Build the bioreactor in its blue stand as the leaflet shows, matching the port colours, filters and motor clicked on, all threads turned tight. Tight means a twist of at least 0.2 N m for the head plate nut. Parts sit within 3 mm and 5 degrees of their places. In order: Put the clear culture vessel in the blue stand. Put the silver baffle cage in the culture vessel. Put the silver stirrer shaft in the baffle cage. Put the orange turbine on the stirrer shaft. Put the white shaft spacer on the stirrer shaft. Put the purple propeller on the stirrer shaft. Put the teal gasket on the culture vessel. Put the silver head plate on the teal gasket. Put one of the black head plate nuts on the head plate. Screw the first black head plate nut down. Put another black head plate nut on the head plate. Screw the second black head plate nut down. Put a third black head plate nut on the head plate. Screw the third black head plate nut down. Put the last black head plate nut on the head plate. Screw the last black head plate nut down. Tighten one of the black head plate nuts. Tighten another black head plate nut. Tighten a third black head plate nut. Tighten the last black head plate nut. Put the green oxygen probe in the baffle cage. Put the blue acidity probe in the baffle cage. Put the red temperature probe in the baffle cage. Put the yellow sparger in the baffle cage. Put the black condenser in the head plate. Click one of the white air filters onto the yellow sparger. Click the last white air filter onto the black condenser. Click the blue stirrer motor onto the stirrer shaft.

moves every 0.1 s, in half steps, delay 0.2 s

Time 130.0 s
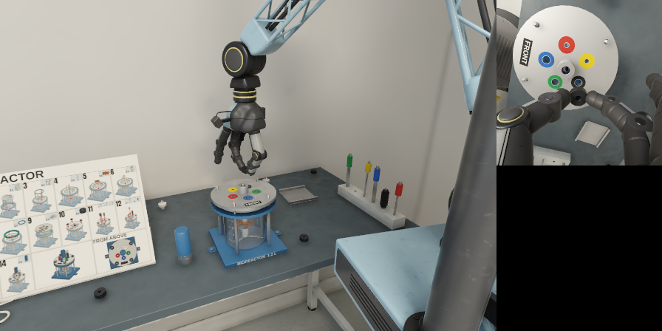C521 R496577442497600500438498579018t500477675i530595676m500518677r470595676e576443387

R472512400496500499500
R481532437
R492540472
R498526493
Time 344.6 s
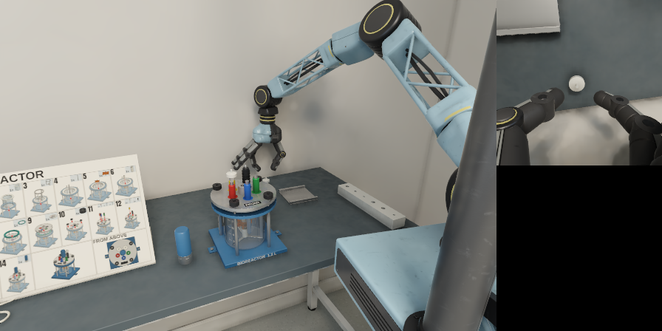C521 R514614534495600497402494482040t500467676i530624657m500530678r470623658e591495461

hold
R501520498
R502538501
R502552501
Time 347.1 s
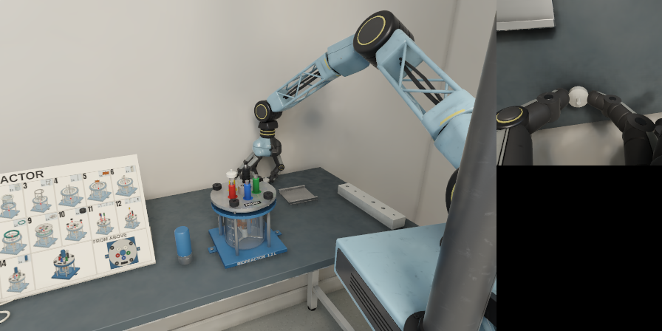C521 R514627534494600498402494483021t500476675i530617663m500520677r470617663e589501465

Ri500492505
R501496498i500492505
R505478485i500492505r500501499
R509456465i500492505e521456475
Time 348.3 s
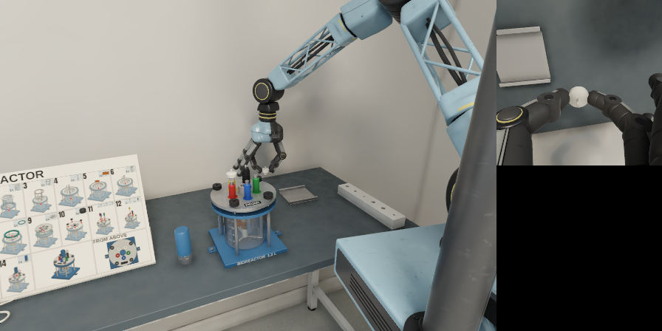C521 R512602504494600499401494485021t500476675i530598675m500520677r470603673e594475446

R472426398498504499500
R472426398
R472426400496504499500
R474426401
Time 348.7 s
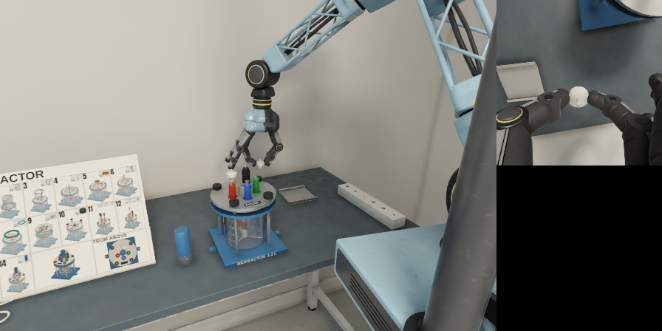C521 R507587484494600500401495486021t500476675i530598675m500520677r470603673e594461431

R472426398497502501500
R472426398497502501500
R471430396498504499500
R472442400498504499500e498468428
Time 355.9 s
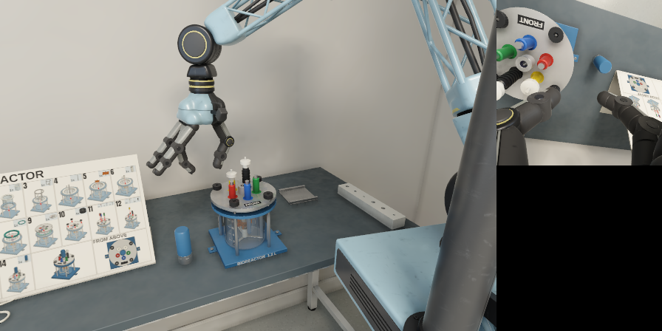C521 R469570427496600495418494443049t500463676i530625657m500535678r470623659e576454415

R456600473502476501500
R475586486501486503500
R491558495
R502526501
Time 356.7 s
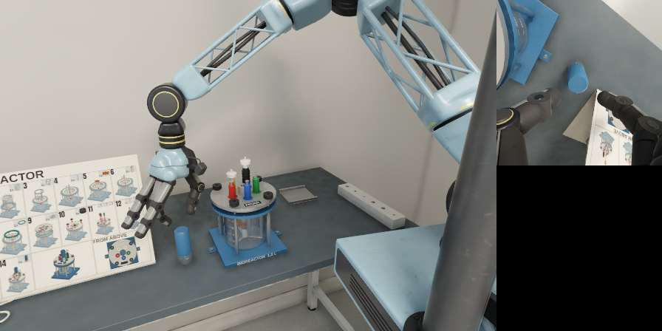C521 R454597418497600495436495423049t500463676i530625657m500535678r470622659e555469427

R503542499
R501556498
R501554498
R501544498
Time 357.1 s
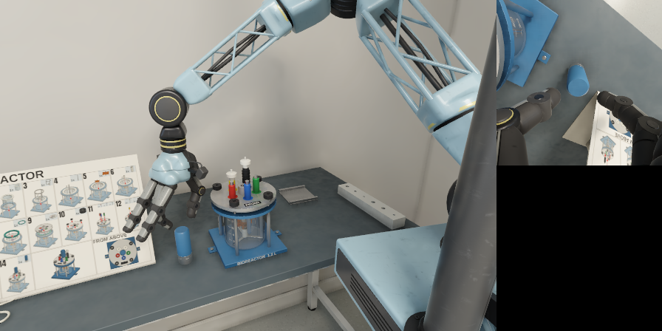C521 R454601418497600495436494423049t500463676i530625657m500535678r470622659e554471428

R502534501
R499518502e495512509
hold
hold
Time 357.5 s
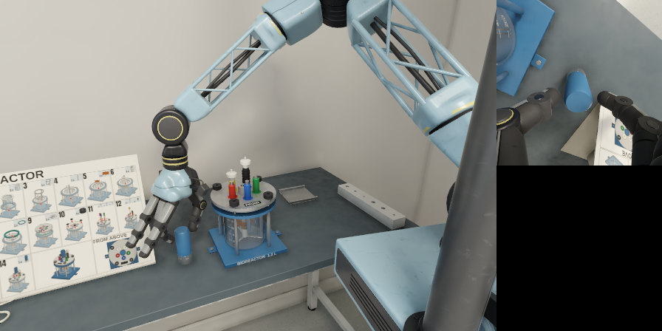C521 R454611418497600495436494423049t500463676i530625657m500535678r470622659e550475430

hold
Rt500503500m500497500r500502498
R502500501t500504500m500495500
Rt500505500
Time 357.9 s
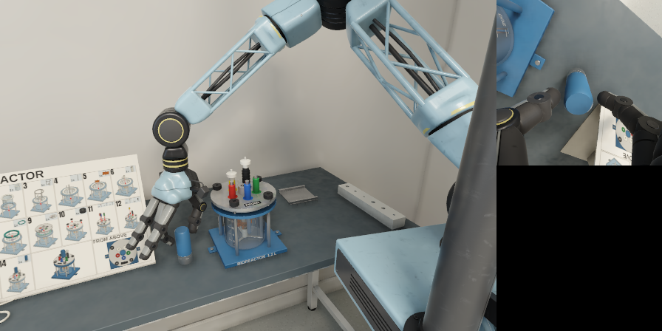C521 R454611418497600495436494423049t500463676i530625657m500535678r470622659e550475431

Rt500504500m500496500r500503497
Rt500504500m500496500
Rt500504500m500496500
Rt500504500m500496500
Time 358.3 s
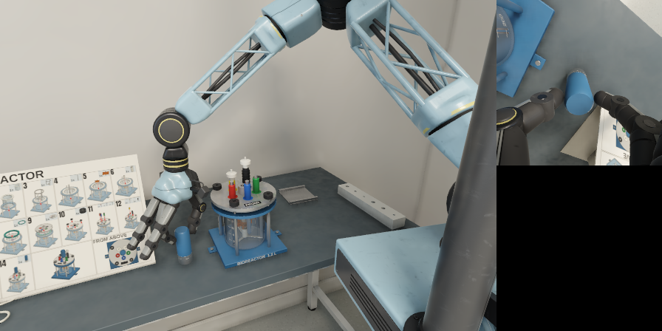C521 R454611418497600495436494423039t500467676i530625657m500530678r470621660e550475431

Rt500499500m500496500
Rt500506498i500499501m500490497r500503497
Rt500521493i500496503m500469487r500500499
Rt500535485i500493506m500452473r500496503
Rt500537483i500492507m500449470r500494505
Rt500537482i500492506m500448469r500494504
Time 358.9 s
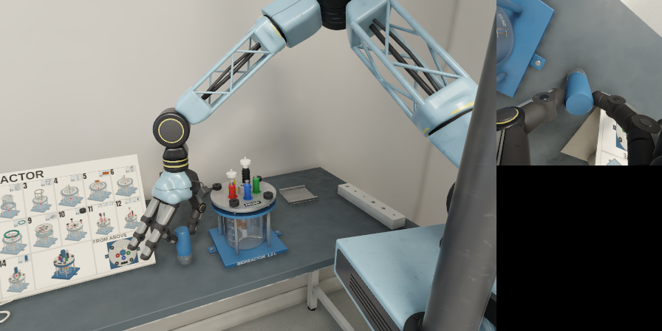C521 R454611418497600495436494423032t500470675i530622659m500525677r470619662e550475431

Rt500536483i500492506r500496503
Ri500492506r500496502
Ri500492505r500494503
Ri500493505r500496503
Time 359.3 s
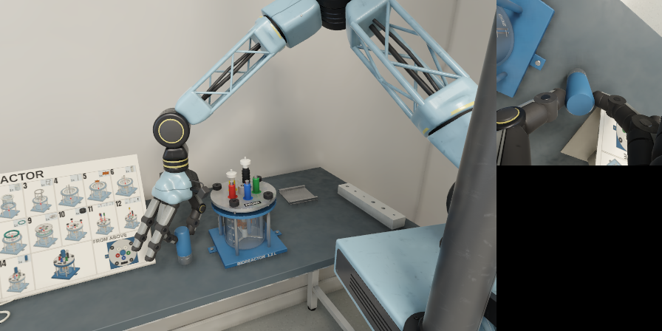C521 R454611418497600495436494423030t500472675i530613667m500526677r470611668e550475431

Ri500497502r500493504
Ri500497502r500494504
R500496500i500501499r500500499
hold
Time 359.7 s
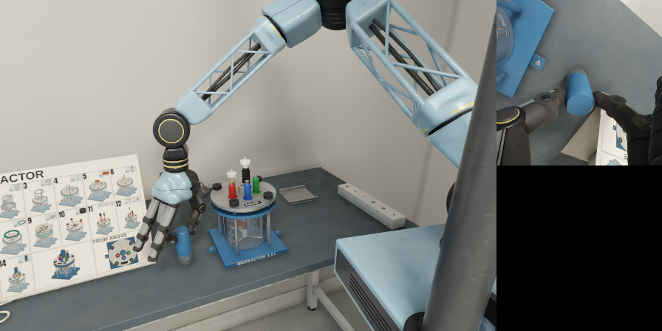C521 R454611418497600495436494423030t500472675i530607671m500526677r470605672e550475431

hold
hold
R502466501
R502432501
R503398499
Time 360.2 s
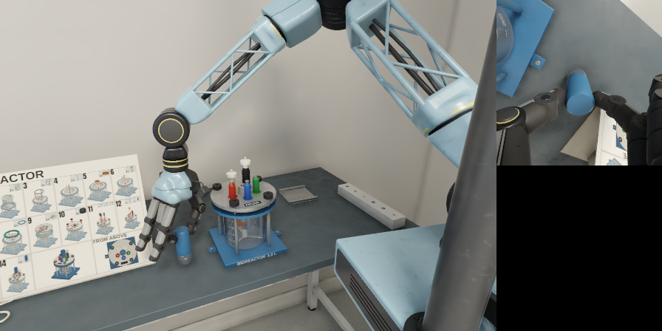C521 R454611418497600495436494423030t500472675i530603673m500526677r470601675e550475431

R504382499500502500500
R515374507500510500500
R531376514500518500500e563446462
R549384523499526497500
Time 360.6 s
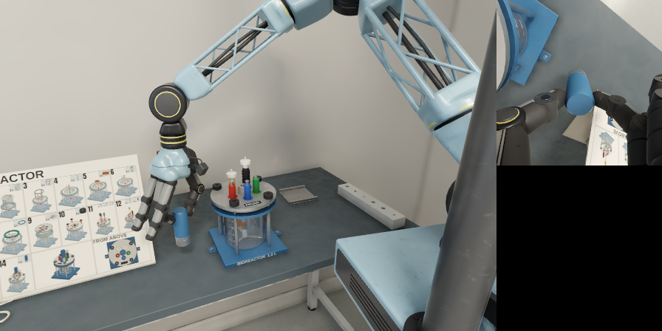C521 R454594418497600495436494423030t500472675i530603673m500526677r470601675e557467426

R562394529499534497500
R574402532500540500500
R581406537500544500500
R588412541498548499500
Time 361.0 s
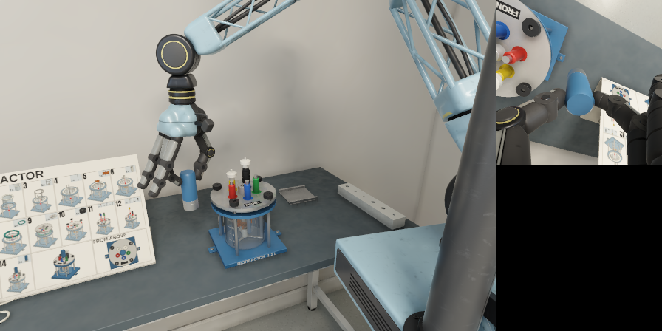C521 R463570422496600496424494435030t500472675i530603673m500526677r470601674e572455416

R589416542499550497500
R594422541501552498500
R590432540501550498500
R568470531499538497500
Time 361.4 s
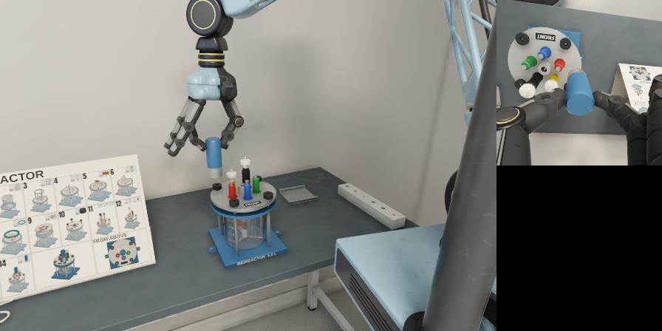C521 R480552430494600497407494463030t500472675i530603673m500526677r470601674e587444398

R539508521499522497500
R517522512501510498500
hold
R503498499500500500500
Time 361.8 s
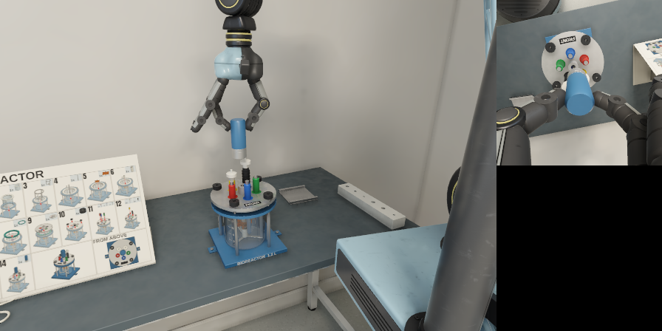C521 R494546436495600498401494489030t500472675i530603673m500526677r470601674e593439383

R500498500
hold
hold
hold
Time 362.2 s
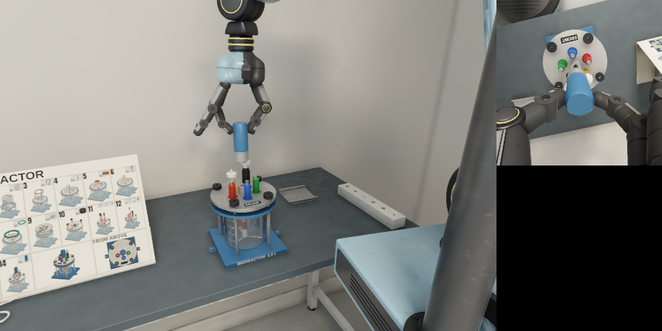C521 R494547436495600499401495491030t500472675i530603673m500526677r470601674e593439383

hold
R500500500
hold
hold
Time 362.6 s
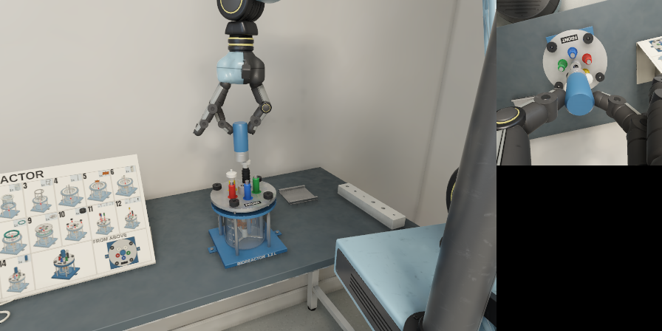C521 R494547436495600499401495491030t500472675i530603673m500526677r470601674e593439383

hold
R503510499
R503524499
R503532499
R500534500
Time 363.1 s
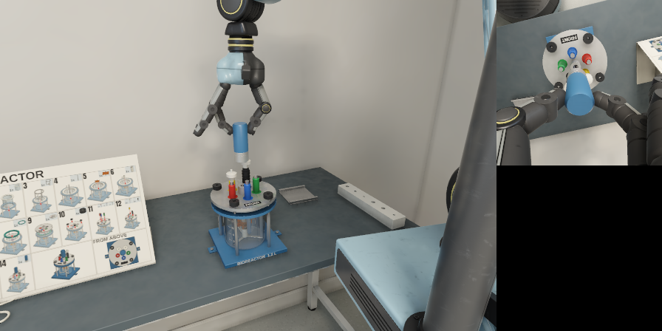C521 R494548436495600499401495491030t500472675i530603673m500526677r470601674e593439384

R500542500
R500550500
R502546501
R500532500
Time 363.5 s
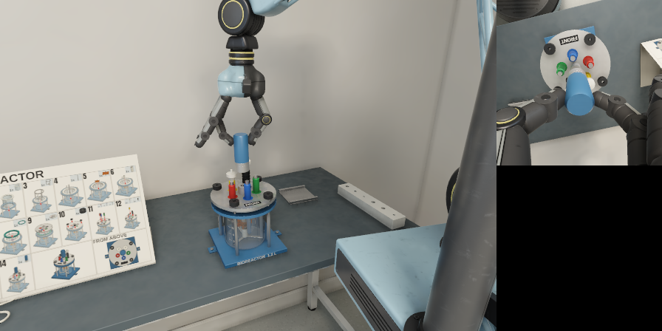C521 R494556436495600499401495491030t500472675i530603673m500526677r470601674e592440388

R500516500
hold
hold
hold
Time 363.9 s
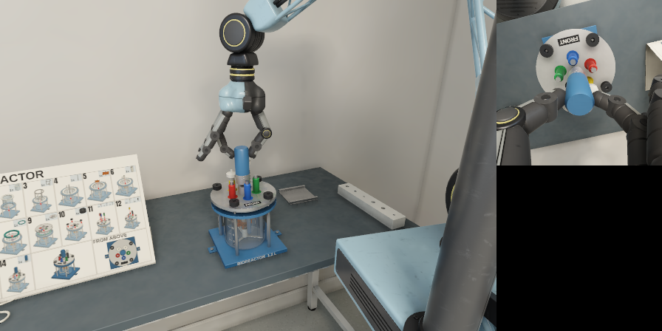C521 R494563436495600499401495491030t500472675i530603673m500526677r470601674e591442393

R502506501
R502516501e501504515
R502520501
R499520502
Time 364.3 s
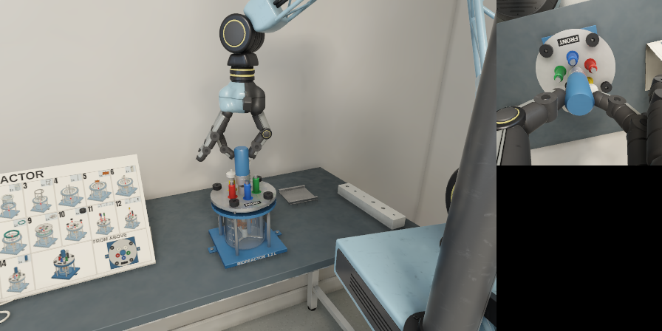C521 R495564436495600499401495491030t500472675i530603673m500526677r470601674e591442393

R501518498
R501518498
R502510501
hold
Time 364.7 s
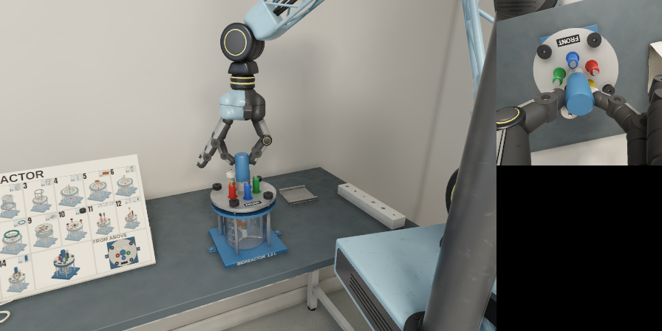C521 R495568436495600499401495491030t500472675i530603673m500526677r470601674e591443396

hold
hold
R500508500
R500516500
R500524500
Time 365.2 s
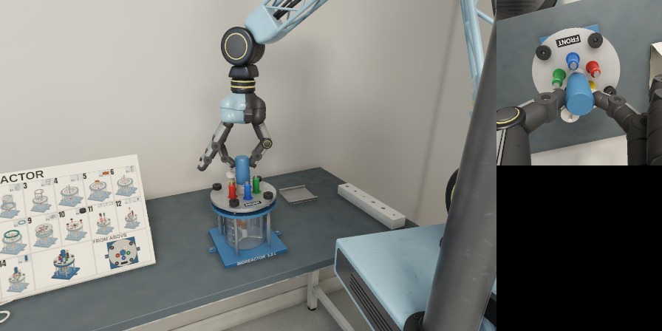C521 R495570436495600499401495491030t500472675i530603673m500526677r470601674e590443397

R498530499
hold
R498528499
hold
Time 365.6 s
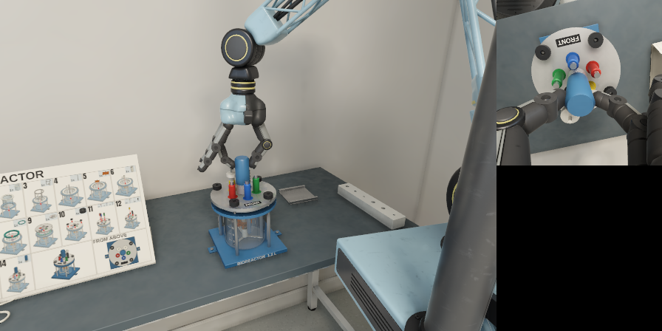C521 R495571436494600499401494491030t500473674i530603673m500526676r470601674e590443398

hold
R498518499
R499508497
R499500497500500500500
R501494498
R501492498
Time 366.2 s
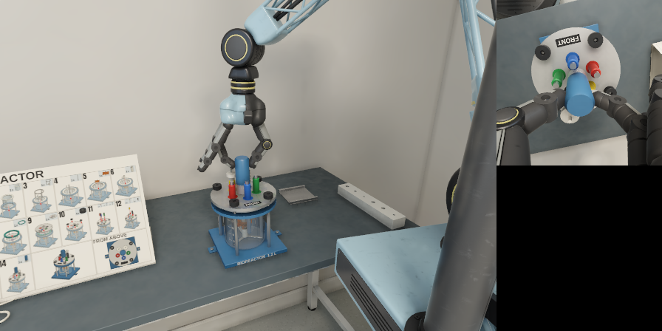C521 R495571436495600499401495491030t500472674i530603673m500525676r470601674e590443397

hold
hold
R501494498t500519494i500503498m500471489r500504498
Rt500501500i500501500m500499500r500501500
Rt500499500m500500501
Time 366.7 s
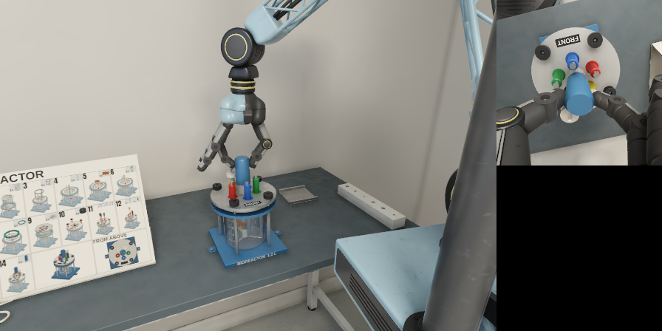C521 R494570436495600499401494491030t500472674i530603673m500525677r470601674e590443397

R501496498m500500499
Rt500500499m500500499
Rt500500499m500500499r500503498
R500500500t500495500i500504498m500505500r500507496
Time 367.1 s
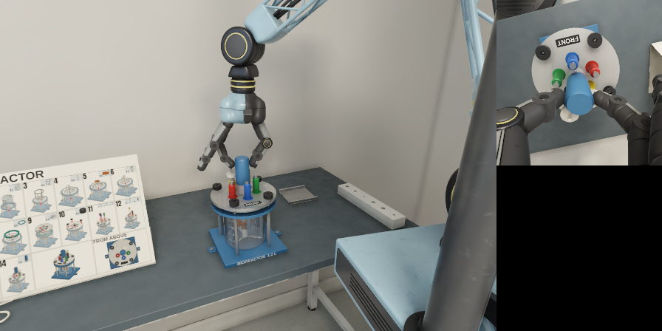C521 R494570436494600499401494491035t500469675i530603673m500528678r470600675e590443396

Rt500493500i500513491m500507500r500513492
Rt500493501i500516488r500518488
Rt500497501i500514489r500512491
Ri500510491m500501501r500514489
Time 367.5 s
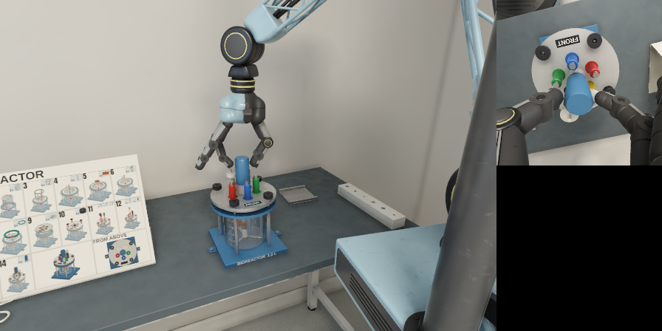C521 R494570436495600499401495491044t500465675i530610669m500533677r470606672e590443396

Ri500507494r500511491
hold
Rr500507493
hold
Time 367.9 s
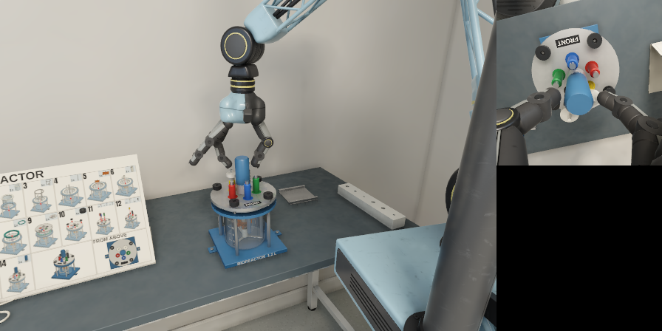C521 R494570436495600499401495491049t500463676i530623658m500535678r470619662e590443396

R500486500t500496500m500504500r500503497
R500460500t500493500m500507500r500505496
R502430494t500490500m500510500
R502406486m500508500
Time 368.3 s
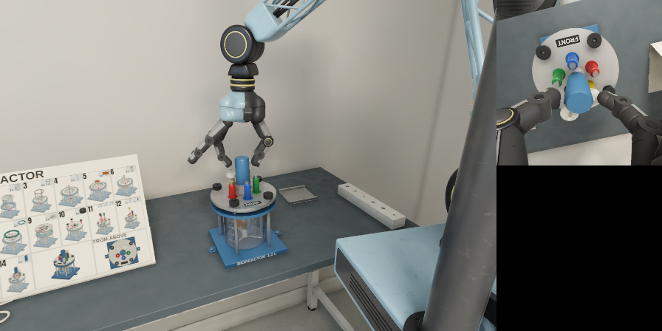C521 R494568436495600499401495491051t500462676i530624657m500536678r470620661e590443396

R501404479t500494500r500501499
R502422475
R502450480
R502478488
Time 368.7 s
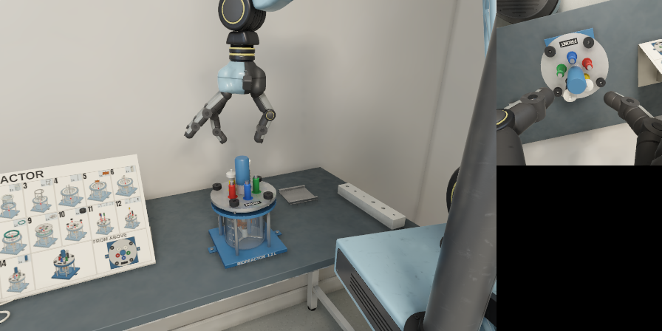C521 R495550433494600500401494491068t500453676i530624657m500545678r470625657e593439383

hold
hold
hold
hold
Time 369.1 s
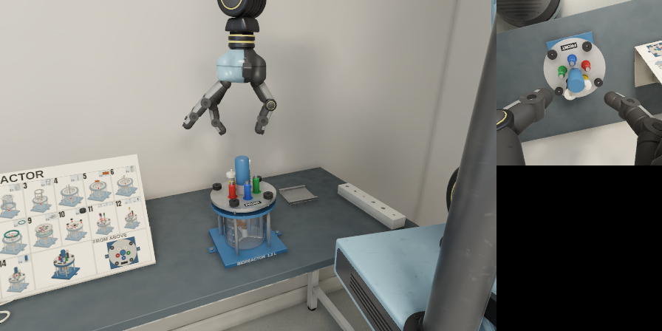C521 R495546431494600499401494491069t500452676i530624657m500545678r470625657e593438377

hold
hold
hold
hold
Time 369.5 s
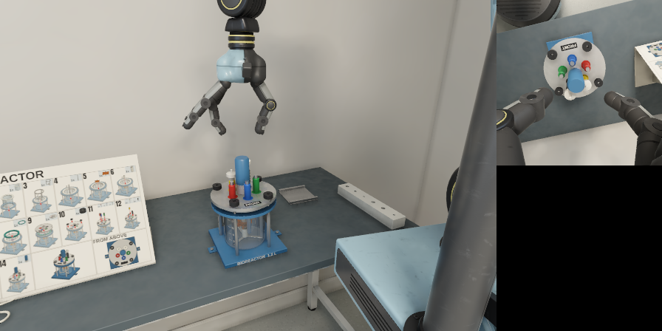C521 R495546431495600499401495491069t500452676i530624657m500545678r470625657e593438377

hold
hold
hold
hold
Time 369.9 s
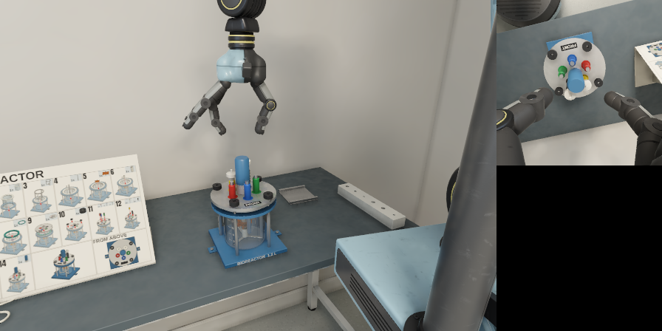C521 R495546431495600499401495491069t500452676i530624657m500545678r470625657e593438377

done
